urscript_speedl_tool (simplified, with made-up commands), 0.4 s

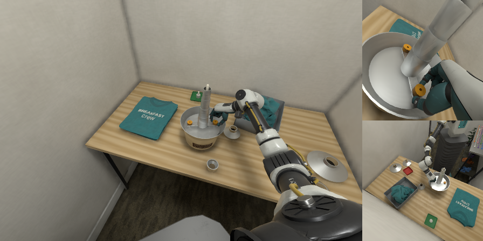R 183 605 576, -17 99 -1, -81 -13 58, 14, tips 18 26 124, 16 67 125, 7 43 66, -10 40 59, -22 41 53. Base. Head -23 46. Camera 750, 0 72 69, 100 0 0

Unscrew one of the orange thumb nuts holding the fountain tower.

speedl(in_tool([0.003, -0.004, 0.000, -0.22, -0.02, 1.45]), a=5)
rq_move(203)
set_thumb([0.000, -0.007, 0.000])
set_index([0.000, 0.005, 0.000])
set_middle([0.000, 0.000, 0.012])
set_ring([0.000, 0.000, 0.008])
set_little([-0.001, 0.000, 0.005])
set_base([0.000, 0.000, 0.000])
set_head([0.00, 0.00])
